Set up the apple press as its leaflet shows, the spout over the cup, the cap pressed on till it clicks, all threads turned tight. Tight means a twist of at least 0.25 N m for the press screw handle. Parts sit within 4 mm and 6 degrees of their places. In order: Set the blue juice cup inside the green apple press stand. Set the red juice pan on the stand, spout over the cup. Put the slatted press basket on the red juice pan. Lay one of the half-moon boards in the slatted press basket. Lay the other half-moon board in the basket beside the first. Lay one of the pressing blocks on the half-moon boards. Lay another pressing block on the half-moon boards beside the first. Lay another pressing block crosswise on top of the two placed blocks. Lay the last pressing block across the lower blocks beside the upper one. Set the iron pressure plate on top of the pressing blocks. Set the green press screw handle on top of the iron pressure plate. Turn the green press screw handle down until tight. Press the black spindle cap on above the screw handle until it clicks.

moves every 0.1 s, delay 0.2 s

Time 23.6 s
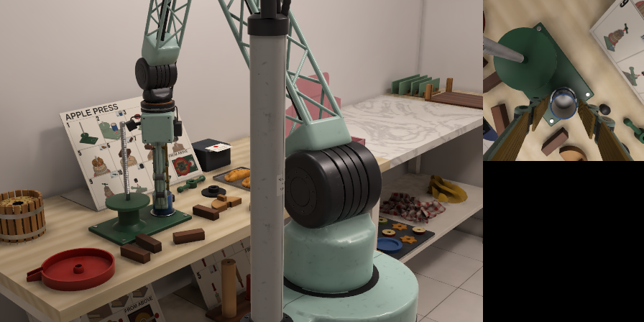C518 R441655648500600500495500600070e479471595

R498446497500504500460
R497441495500505499460
R496439492499505499500
R495440489498505499466
R493441485498505499500
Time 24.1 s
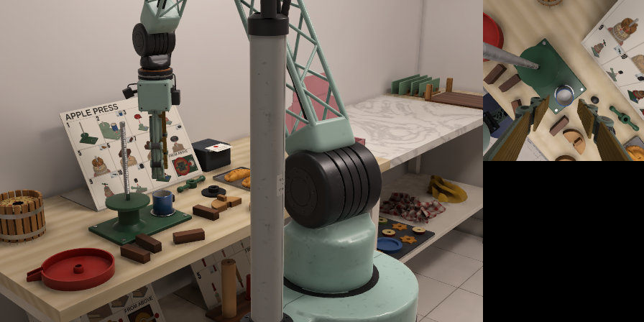C518 R440625646500600501503499600047e490457578

R490442481499506499500
R488445475499506499500
R486449471498506500500
R482458463498506500500
R479469456498506499500
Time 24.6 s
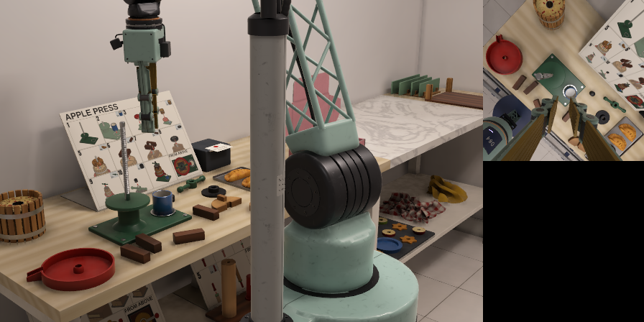C518 R435597636500600502512499599028e500447557

R476487451498506499500
R475503450498506500500
R476521450498506501500
R478533454498507501500
R482544460497507501500
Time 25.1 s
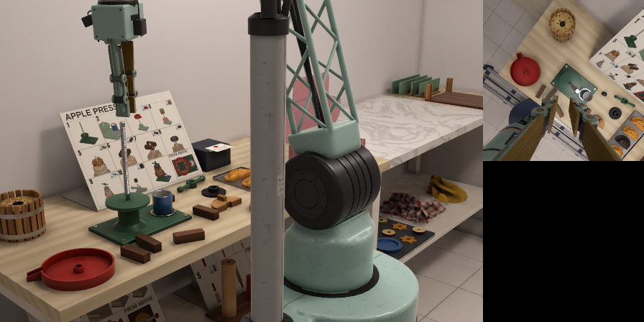C518 R423588612501600502523498597028e500444544

R484550465497506501500
R487555471498506501500
R489557475498506502500
R491559480498506502500
R493561485499505502500
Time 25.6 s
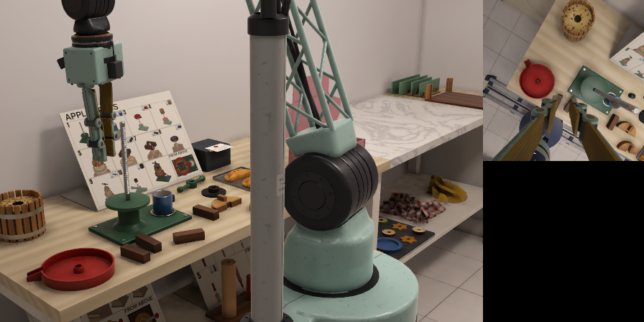C518 R415613592502600501535498594028e485449546

R495561488499505502500
R497559491499505502500
R498551495500504501500
R499541497500502501500
R500528498
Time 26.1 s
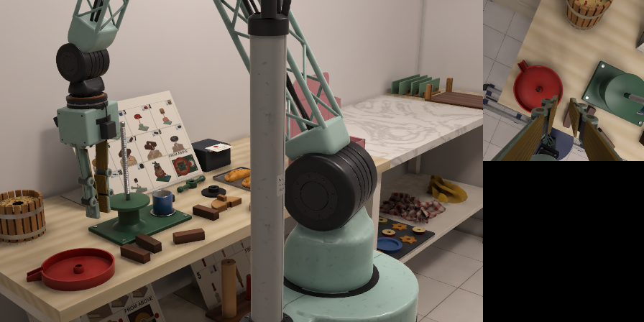C518 R411648586502600500544499590028e462461556

R501519499
R501509499
hold
hold
R500505500
